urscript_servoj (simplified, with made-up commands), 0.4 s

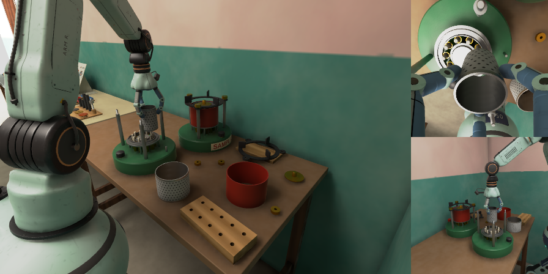R joints -17 7 111 -4 53 132, 390 118 221, 0 -1 -100, -38 -93 1, 56, tips 0 -34 146, 32 18 146, -32 18 146. Torso joints 239. Base. Camera -246 -485 506, 79 44 -43, 48 -88 -2
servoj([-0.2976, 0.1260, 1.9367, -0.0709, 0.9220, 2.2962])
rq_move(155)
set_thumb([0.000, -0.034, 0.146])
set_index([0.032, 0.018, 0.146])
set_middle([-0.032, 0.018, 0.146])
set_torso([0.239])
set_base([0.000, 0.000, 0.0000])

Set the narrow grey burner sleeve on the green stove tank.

servoj([-0.3826, 0.1570, 1.9428, -0.0795, 0.8893, 2.3877])
rq_move(182)
set_thumb([0.000, -0.018, 0.141])
set_index([0.011, 0.006, 0.139])
set_middle([-0.011, 0.006, 0.139])
